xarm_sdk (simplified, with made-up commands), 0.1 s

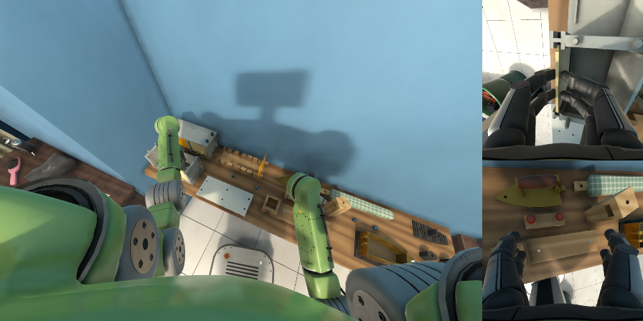R 380 -219 983, 24 -33 -91, -34 -91 24, 126, tips 18 -74 147, 18 74 147, -18 74 147, -18 -74 147. L 461 407 936, -23 8 -97, 94 -24 -24, 2, tips 18 3 144, 18 -15 147, -18 -15 147, -18 2 142. Base. Camera 102 12 1650, 54 9 -84, 17 -99 0
right.set_servo_cartesian([380.3, -219.1, 982.7, 165.3, -19.6, -15.7])
right.set_gripper_position(850)
right.move_thumb(18.4, -73.8, 146.7)
right.move_index(18.4, 73.7, 146.7)
right.move_middle(-18.4, 73.7, 146.7)
right.move_ring(-18.4, -73.7, 146.7)
left.set_servo_cartesian([461.5, 406.9, 936.3, -166.0, -1.1, 75.5])
left.set_gripper_position(12)
left.move_thumb(18.2, 3.0, 143.7)
left.move_index(18.4, -14.7, 147.3)
left.move_middle(-18.4, -14.9, 147.2)
left.move_ring(-18.4, 2.4, 142.0)
base.move(0.0, 0.0, 0.0)

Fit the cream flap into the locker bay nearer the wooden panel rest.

right.set_servo_cartesian([380.2, -219.1, 982.7, 165.3, -19.6, -15.7])
right.move_index(18.4, 73.6, 146.7)
right.move_middle(-18.4, 73.6, 146.7)
left.set_servo_cartesian([461.1, 407.1, 935.5, -165.9, -1.1, 75.4])
left.set_gripper_position(25)
left.move_thumb(18.1, 5.0, 143.7)
left.move_index(18.4, -15.7, 147.3)
left.move_middle(-18.4, -15.9, 147.2)
left.move_ring(-18.4, 3.2, 141.7)
base.move(0.1, 0.0, 0.0)
